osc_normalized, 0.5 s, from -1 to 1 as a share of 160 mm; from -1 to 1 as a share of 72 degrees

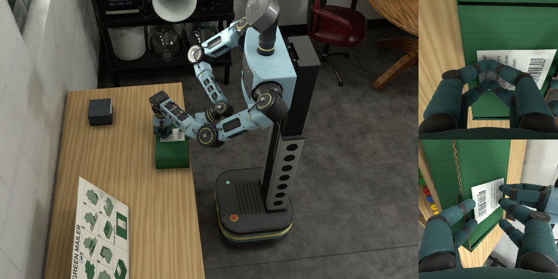R 383 -16 893, 82 -4 -57, 57 -3 82, 35, tips 19 -26 131, 19 25 131, -19 25 131, -19 -26 131. L 485 -21 873, 0 0 -100, -100 7 0, 0, tips 18 5 130, 19 -4 129, -19 -3 129, -19 6 130. Base. Camera 437 1286 2395, -8 -63 -77, -99 12 1

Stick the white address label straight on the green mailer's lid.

[-0.226, -0.105, 0.029, 0.001, 0.005, 0.001, 0.36, 0.000, 0.000, 0.000, 0.000, 0.000, 0.000, 0.000, 0.000, 0.000, 0.000, 0.000, 0.000, -0.078, 0.004, 0.124, 0.000, 0.000, 0.000, 1.00, 0.000, 0.000, 0.000, 0.000, 0.000, 0.000, 0.000, 0.000, 0.000, 0.000, 0.000, 0.000, 0.000, 0.000, 0.000]
